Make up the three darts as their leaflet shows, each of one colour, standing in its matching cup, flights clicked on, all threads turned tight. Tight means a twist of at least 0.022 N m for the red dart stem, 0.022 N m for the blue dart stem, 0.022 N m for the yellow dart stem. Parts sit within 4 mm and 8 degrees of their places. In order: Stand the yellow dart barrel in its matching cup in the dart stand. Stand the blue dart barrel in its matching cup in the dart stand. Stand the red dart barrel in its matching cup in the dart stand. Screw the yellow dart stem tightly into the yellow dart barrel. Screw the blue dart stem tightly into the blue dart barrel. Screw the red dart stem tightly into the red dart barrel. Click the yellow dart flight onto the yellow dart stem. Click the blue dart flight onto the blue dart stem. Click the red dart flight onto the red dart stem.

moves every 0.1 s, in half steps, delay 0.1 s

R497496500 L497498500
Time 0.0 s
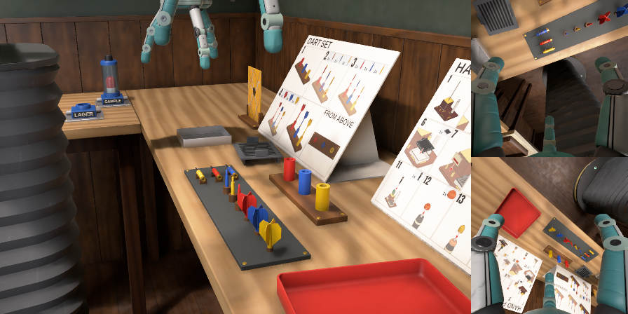C519 R498512388500600500456500590142t500418647i571541647m429541647e448448339 L476530486500600500544500410142t500582647i571459647m429459647e432469542

B501496500
B504485500
L498498499 B507471500
B510459500
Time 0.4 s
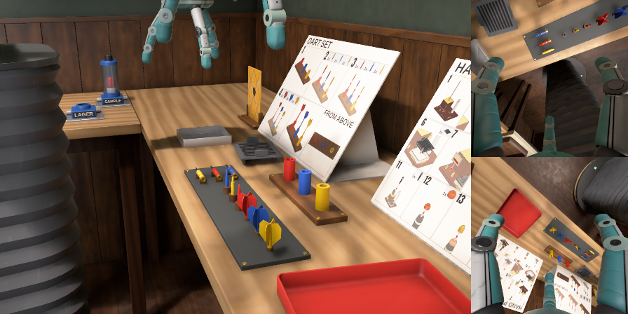C519 R500511387500600500456501590142t500418647i571541647m429541647e450448337 L477530484500600500544500410142t500582647i571459647m429459647e434469540

R507506488 B512453500
B512452500
B510458500
B507469500
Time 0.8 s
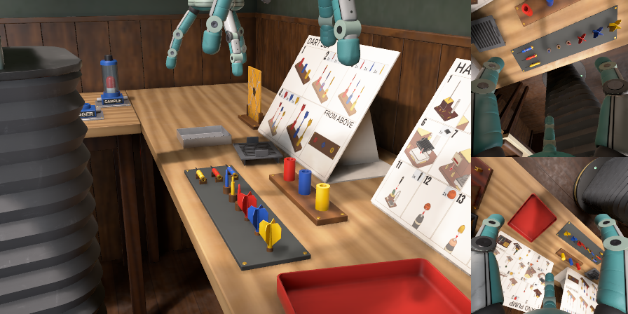C519 R515513369499600501456499590142t500418647i571541647m429541647e462448323 L492531467499600501544501410142t500582647i571459647m429459647e446469525

B504484500
hold
hold
hold
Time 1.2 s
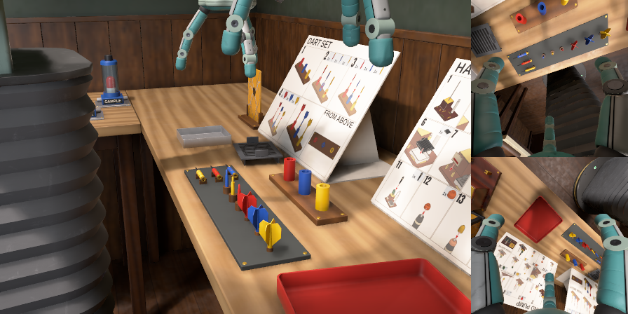C519 R517511367500600500456500590142t500418647i571541647m429541647e467448316 L494530464500600500544500410142t500582647i571459647m429459647e451469520

hold
hold
hold
hold
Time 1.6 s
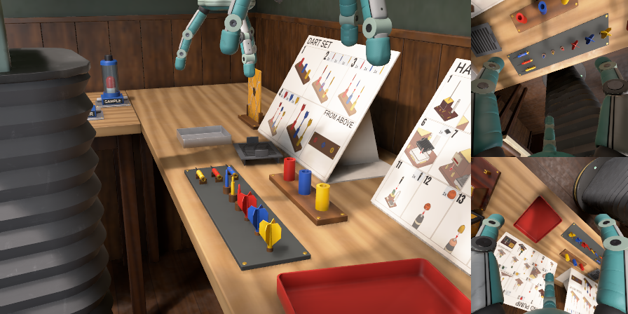C519 R518512365499600500456499590142t500418647i571541647m429541647e467448316 L495531463499600500544501410142t500582647i571459647m429459647e452469519

hold
hold
hold
hold
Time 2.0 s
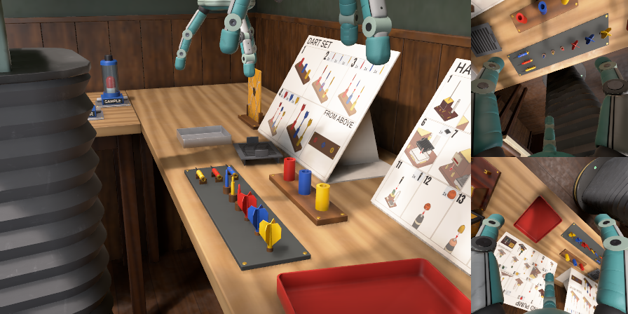C519 R517511366500600500456500590142t500418647i571541647m429541647e467448316 L495530464500600500544500410142t500582647i571459647m429459647e451469519

hold
hold
R496496499
R494496495504500501500
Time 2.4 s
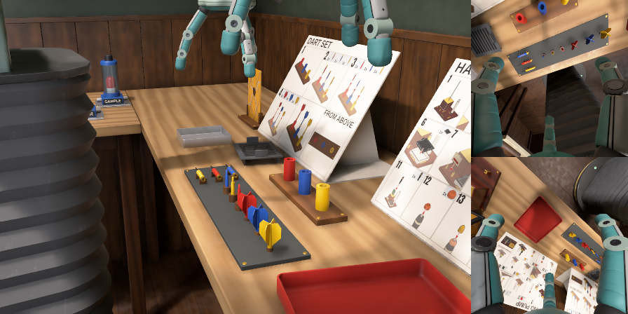C519 R518512366500600500456500590142t500418647i571541647m429541647e467448316 L495530463500600500544500410142t500582647i571459647m429459647e451469519

R492498488509498502500
R489504481513496503500
R487508474517494504500
R484512472522492505500
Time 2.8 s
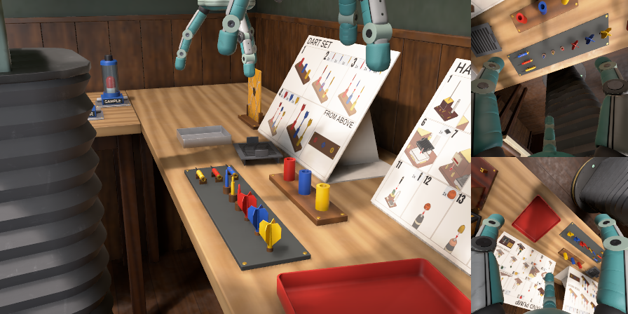C519 R517512364498600506454494589142t500418647i571541647m429541647e465453312 L495530463500600500544500410142t500582647i571459647m429459647e451469519

R483516476528490507500
R483522483533484506500
R482528493538480507500
R482534506541474507500e500608464
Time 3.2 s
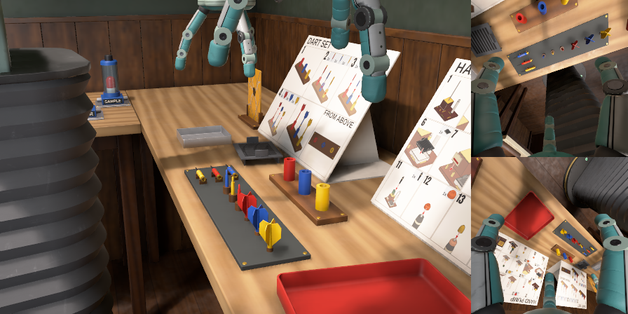C519 R515515361495598520450480584142t500418647i571541647m429541647e463461306 L495530463500600500544500410142t500582647i571459647m429459647e451469519

R484536520543468507500e514618476
R486534537545462505500e526622487
R489530552544458502500e538618500
R489526568544452499500e546616513
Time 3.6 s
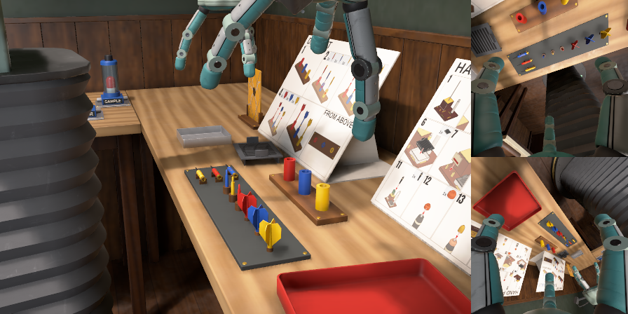C519 R513521364486590541438460567142t500418647i571541647m429541647e463478301 L495530463500600500544500410142t500582647i571459647m429459647e451469519

R490518579542450498500e557608528 Le503504497
R490510587541448497500e564600538
R491500591538448494500e569582548
R491492591535450492500
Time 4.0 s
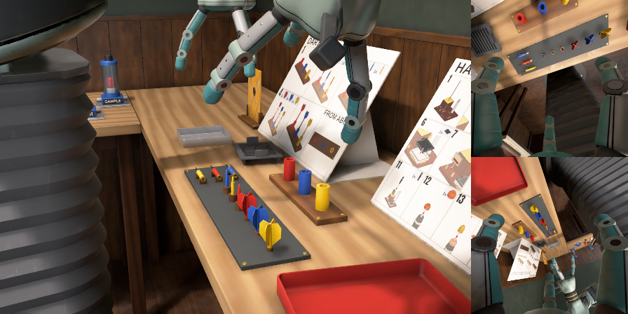C519 R511523378472578556422447534142t500418647i571541647m429541647e473498306 L495530463500600500544500410142t500582647i571459647m429459647e451469519

R491486585530454491500
R491484578526458490500e562542557
R490482567520464491500e551524548
R490484554516470493500
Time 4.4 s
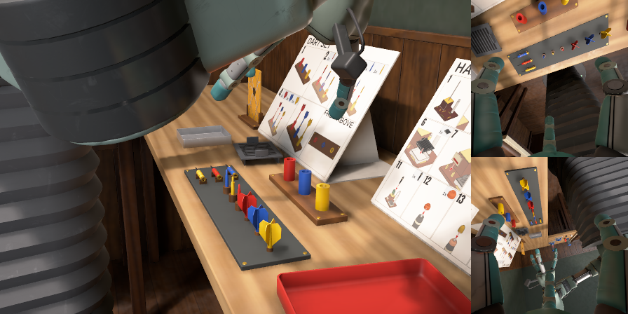C519 R510522390462571559415448509142t500418647i571541647m429541647e480504312 L495530463500600500544500410142t500582647i571459647m429459647e451469519

R492486539512478494500
R493490525507486498500
hold
hold
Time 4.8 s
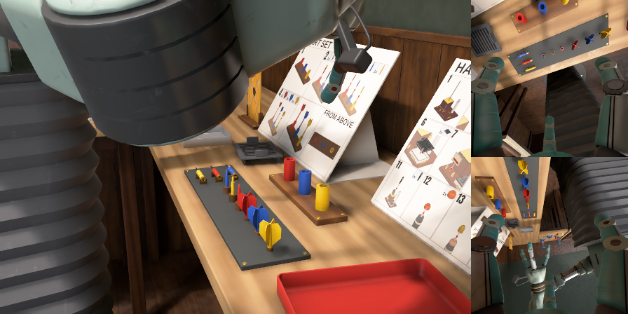C519 R509520396457569559414450495142t500418647i571541647m429541647e486506317 L495530463500600500544500410142t500582647i571459647m429459647e451469519

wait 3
R496496502
R493494502
hold
hold
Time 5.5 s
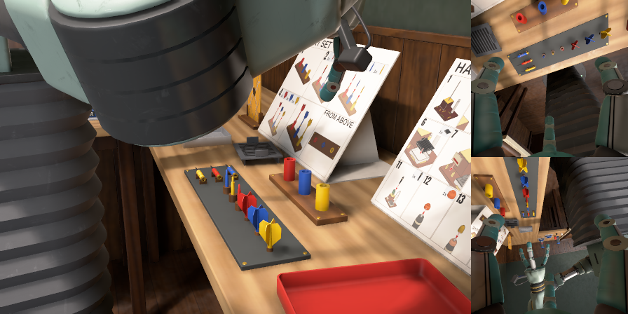C519 R509520396456568559414450494142t500418647i571541647m429541647e486507318 L495530463500600500544500410142t500582647i571459647m429459647e451469519

hold
R496498502
hold
R496498502
L496498502t500496500i496502500m504502500
L495502503t500488500i489506500m511506500
L492506507t500488500i490506500m510506500
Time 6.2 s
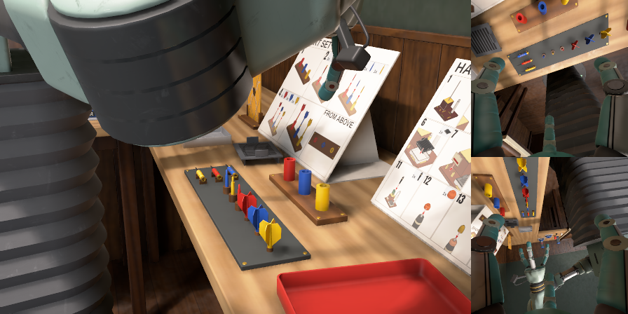C519 R509520396456568559414450494142t500418647i571541647m429541647e486506318 L495530463500600500544500410142t500579647i568460647m432460647e451469519

L490512510500502500500t500490500i491506500m509506500
L490518512t500494500i491506500m509506500
L487522516500504500500t500495500i490506500m510505500
L486528517t500495500i490505500m510505500
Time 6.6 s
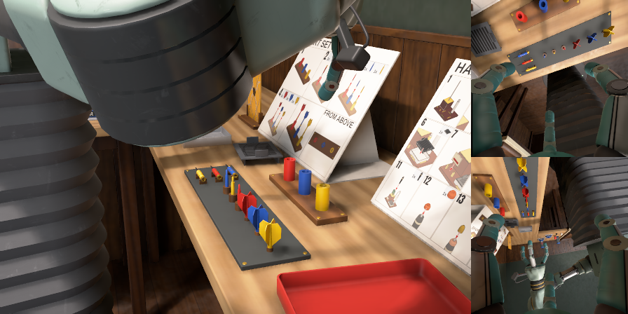C519 R509520396456568559414450494142t500418647i571541647m429541647e486506318 L494533465500600500543500410110t500565647i554469647m446469647e451471521

L482532519500504500500t500494500i490505500m510505500
L481536521500504500500t500493500i490505500m510506500
L480538525500504500500t500492500i490506500m510506500
L479542527500504500500t500491500i490506500m510506500
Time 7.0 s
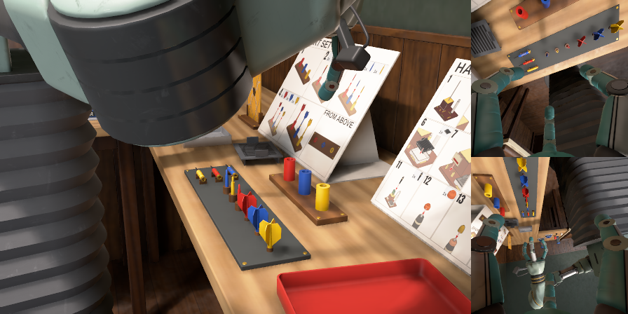C519 R509520396456568559414450494142t500418647i571541647m429541647e486506318 L492538468500600500542500409090t500559647i544475647m456475647e450473524

L477546528500506500500t500491500i490506500m510506500
L477548528t500491500i489506500m511506500
L476550527500506500500t500490500i489506500m511506500
L476550530501506498500t500488500i489507500m511507500
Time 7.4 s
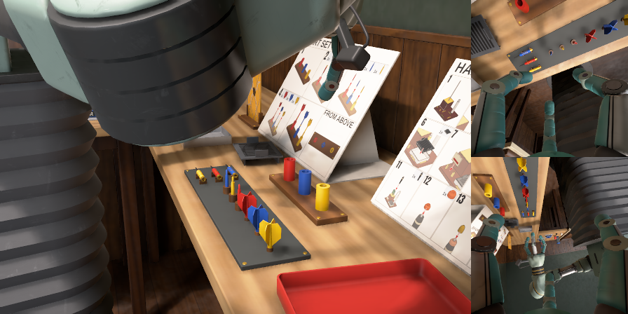C519 R509520396456568559414450494142t500418647i571541647m429541647e486506318 L489545472499600500539501408064t500547647i532482647m468482647e448478528

L476550530501506498500t500488500i489507500m511507500
L476550530500506500500t500487500i495503500m505503500
L476550530500506500500t500487499i495503499m505503499
L477552528t500490499i498501499m502501499
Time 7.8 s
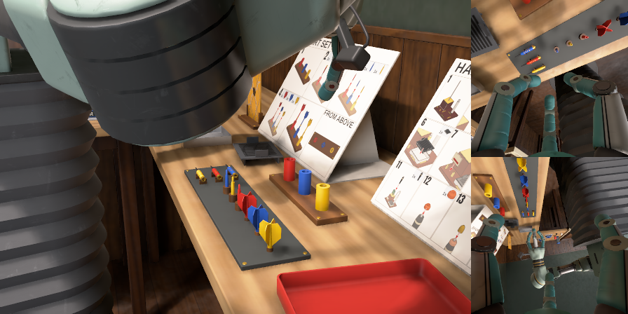C519 R509520396456568559414450494142t500418647i571541647m429541647e486506318 L486554476500600501536501407038t500532647i521488647m479488647e446483533

L479552527500506500500t500494497i488507495m512507495
L481554523t500498500i499501500m501501500
L482554519502506501500t500495499i494503498m506503498
L486552514t500485494i485509491m515509491
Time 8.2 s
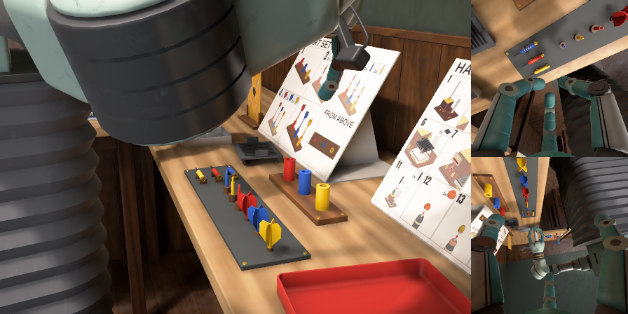C519 R509520396456568559414450494142t500418647i571541647m429541647e486506318 L482563481499600501533501406023t500523646i515491645m485491645e443489537

L488550511501506498500t500500501i502499501m498499501
L490546510t500503503i507496504m492496504
L494540508501504498500
L493536505500504500500i506496502
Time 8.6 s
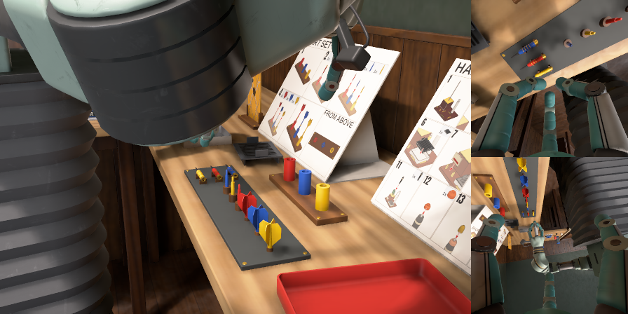C519 R509520396456568559414450494142t500418647i571541647m429541647e486506318 L481570482500600501531501405021t500521646i515492646m485492646e443493538

L496530505
L496526502i501499500
L496520502500502500500
L497516500
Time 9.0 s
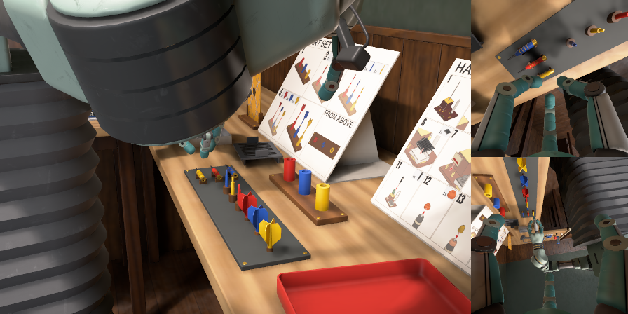C519 R509520396456568559414450494142t500418647i571541647m429541647e486506318 L481576483500600501529501404027t500522647i519489647m481490647e443497538

hold
hold
hold
hold
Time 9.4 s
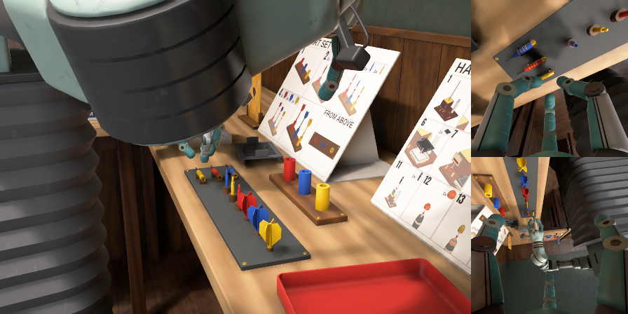C519 R509520396456568559414450494142t500418647i571541647m429541647e486506318 L481577482500600502529502404027t500522647i519489647m481490647e443498537

hold
hold
L496496502
hold
hold
L496496502
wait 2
L497520500
L497542500
L497560500
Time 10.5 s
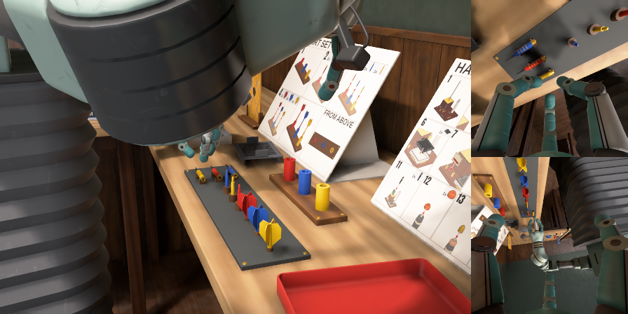C519 R509520396456568559414450494142t500418647i571541647m429541647e486506318 L481578483500600502529502404027t500522647i519489647m481490647e443498538

L497560500
L497550500
L497538500
L497524500
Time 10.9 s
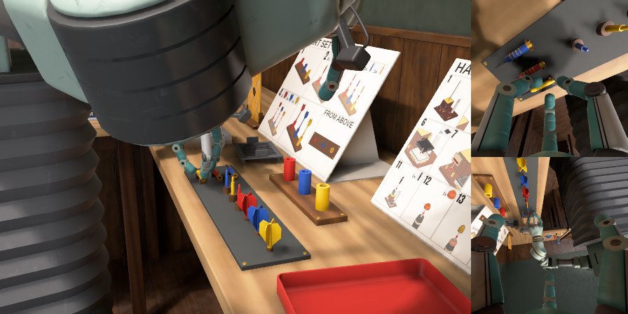C519 R509520396456568559414450494142t500418647i571541647m429541647e486506318 L481588483499600502529502404027t500522647i519489647m481490647e443505536

hold
hold
Lt500495500i497502500m505502500
Lt500494500i496503500
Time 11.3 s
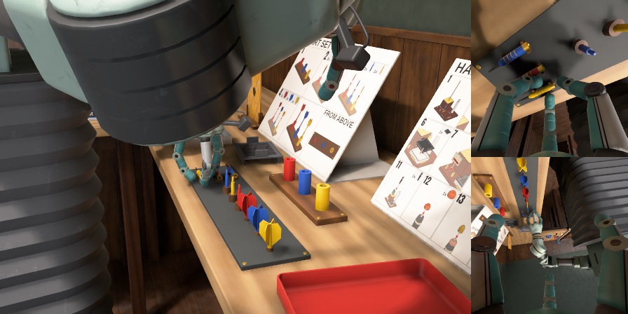C519 R509520396456568559414450494142t500418647i571541647m429541647e486506318 L481590483499600502529502404027t500522647i518489647m481490647e443506536

Lt500494500i496503500m506503500
Lt500494500i496503500m505503500
Lt500494500i495502500m505503500
Lt500494499i495502500m506503499
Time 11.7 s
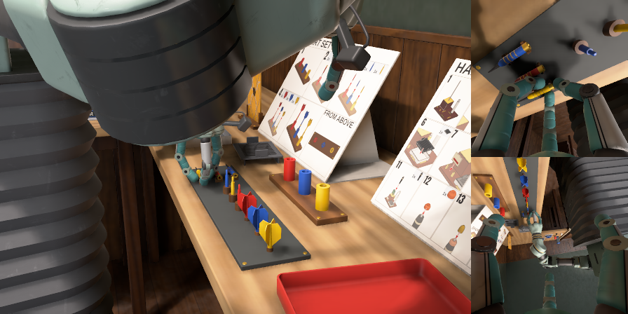C519 R509520396456568559414450494142t500418647i571541647m429541647e486506318 L481590483500600502529502404015t500515647i514492647m487492647e443507536

Lt500494499i495502500m506503499
Lt500497498i497502498m504502498
Lt500495497i494504496m507504496
hold
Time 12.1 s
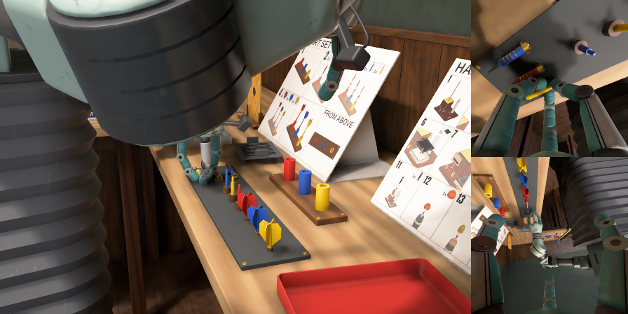C519 R509520396456568559414450494142t500418647i571541647m429541647e486506318 L481590482500600502529502404008t500511647i512493648m490494648e443507536

hold
Li494502497
hold
hold
L499474502
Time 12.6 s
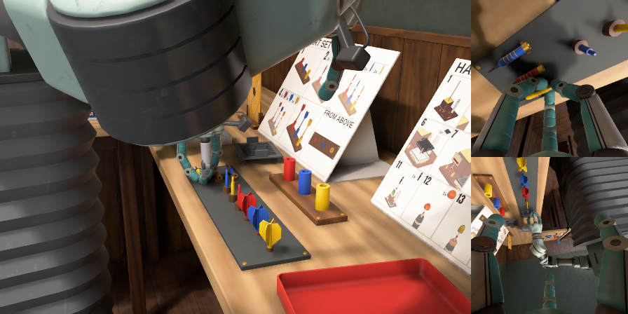C519 R509520396456568559414450494142t500418647i571541647m429541647e486506318 L481590482500600502529502404007t500510646i512494646m490495647e443507536

L502450501495500496500
L513418500480496487500
L525400497460492476500
L544388489439488467500
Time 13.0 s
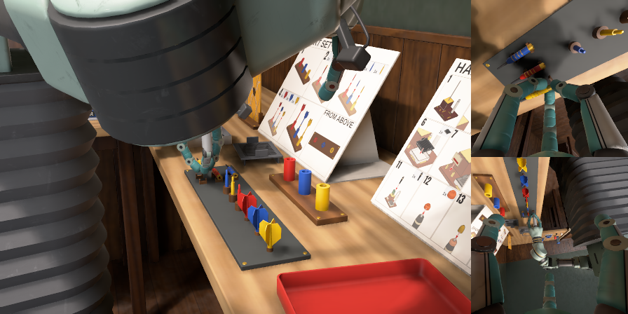C519 R509520396456568559414450494142t500418647i571541647m429541647e486506318 L482583482503600497530496405007t500510646i512494647m490495647e442503538

L563386482424488460500
L584404465415486455500
L604428450411486454500
L619454434410486456500
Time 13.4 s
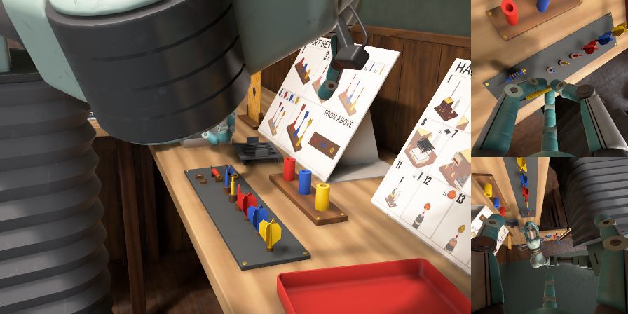C519 R508519396457568559414450494142t500418647i571541647m429541647e486506318 L495565476527585455530448420007t500510646i512494647m490495647e427511550

L630470425409488457500
L635480418407488459500
L636486417406490461500
L632492419408490462500
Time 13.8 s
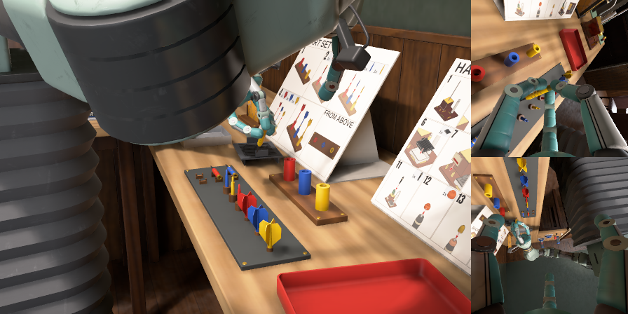C519 R509520396456568559414450495142t500418647i571541647m429541647e486506318 L514560464543553427519415451007t500510646i512494647m490495647e426527545

L620500424415492465500t500497499i493502497m507502496
L592514433436492474500
L562526445460494483500
L531524461
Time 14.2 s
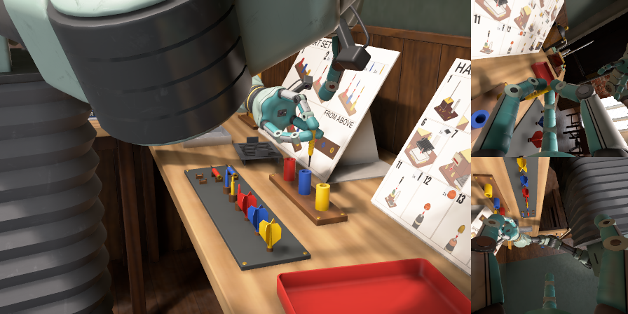C519 R509520396456568559414450494142t500418647i571541647m429541647e486506318 L533559453551511415505401490007t500510646i511493647m490494647e432549521

hold
hold
hold
hold
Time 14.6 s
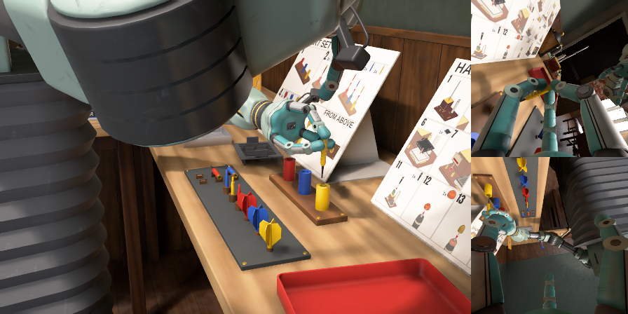C519 R509520396457568559414450494142t500418647i571541647m429541647e486506318 L535562449553505415502400496007t500510646i511493647m490494647e435553512

hold
L500512497498500499500
L498528496
L498540496
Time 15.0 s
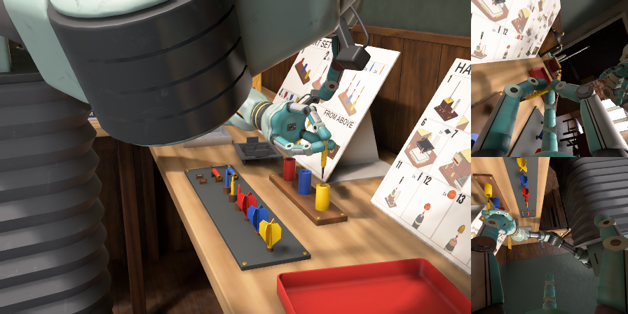C519 R509520396456568559414450494142t500418647i571541647m429541647e486506318 L536563449553504415502400496007t500510646i511493647m490494647e435553511

L498542499500500500500
L498540499503500503500
L497538500505500504500
L497534500509500505500
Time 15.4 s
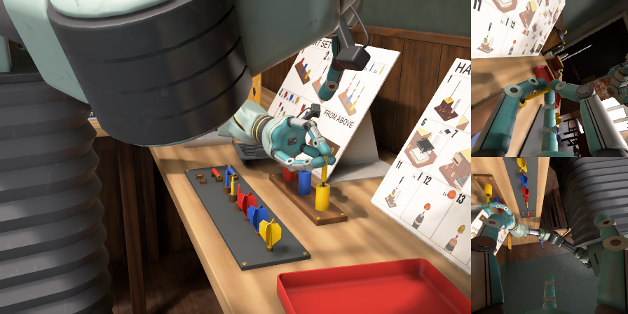C519 R509520396456568559414450494142t500418647i571541647m429541647e486506318 L536570449552505415502400496007t500510646i511493647m490494647e436554507

L497528500511500506500
L497522500512500507500
L497516500511500506500t500498499i495502497m505502497
Lt500499500i498501499m502501499
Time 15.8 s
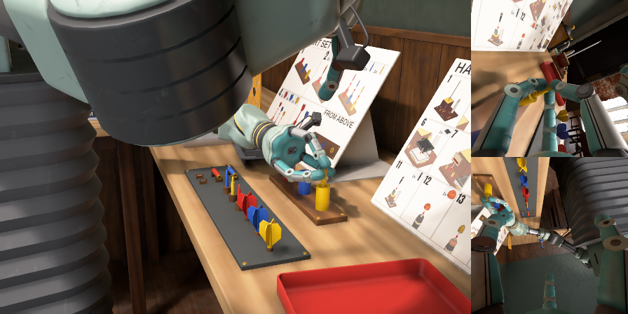C519 R509520396456568559414450494142t500418647i571541647m429541647e486506318 L536575448552511415506401491007t500510646i511493647m490494647e436554507

Lt500501500i501500500m499500500
L496500502502500501500t500502500i502499500m498499500
Lt500503500i503498500m497498500
Lt500504500i504497500m497497500
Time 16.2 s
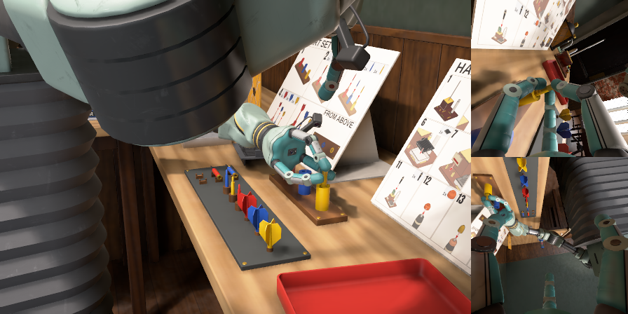C519 R509520396456568559414450494142t500418647i571541647m429541647e486506318 L536576449552513416507401488011t500512647i513493647m488494647e437553507

L497496500t500509499i505497500m495496500
Lt500507500i503498500
Lt500504500
hold
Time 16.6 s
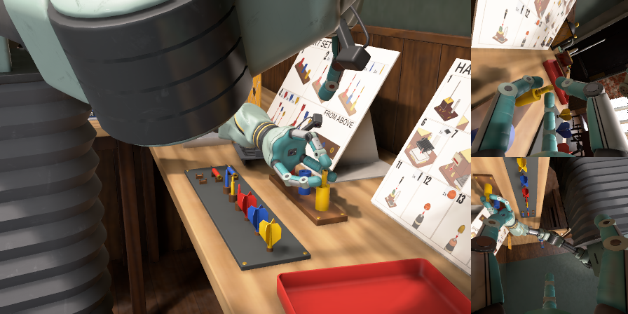C519 R509520396456568559414450494142t500418647i571541647m429541647e486506318 L536576449552514416507401488024t500520647i518490647m483490647e437553507

Lm499500500
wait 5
L494496501
hold
hold
hold
L497496500
hold
L496494502t500501500i501499500m499499500
L487482516
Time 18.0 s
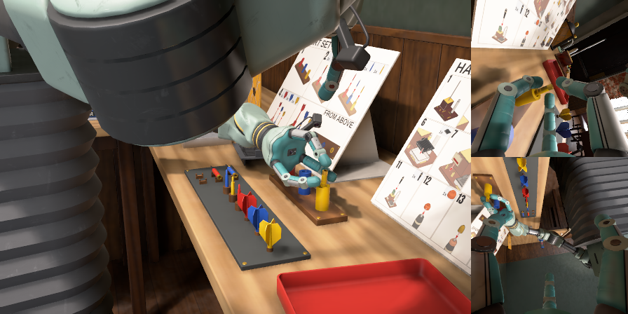C519 R509520396456568559414450494142t500418647i571541647m429541647e486506318 L536576449552514416507401488024t500520647i518490647m483490647e436553508

L478468531504500501500
L471446543518502507500
L466428549536502513500
L452422556555504521500e503390631
